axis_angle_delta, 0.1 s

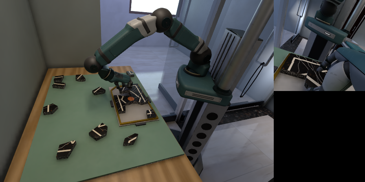R 434 215 71, -9 -37 -92, -96 -22 18, 28, tips 15 16 125, 15 74 125, 6 44 63. Base. Camera 261 866 515, 13 -82 -56, -97 -23 11

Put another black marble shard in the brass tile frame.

position: 0.0 0.0 -0.3; rotation: -0.87 -0.08 -0.48 1.5; gripper: 1.3; thumb: 0.1 1.0 -0.1; index: 0.1 -1.0 -0.2; middle: 0.0 0.0 0.0
base: 0.0 0.0 0.0
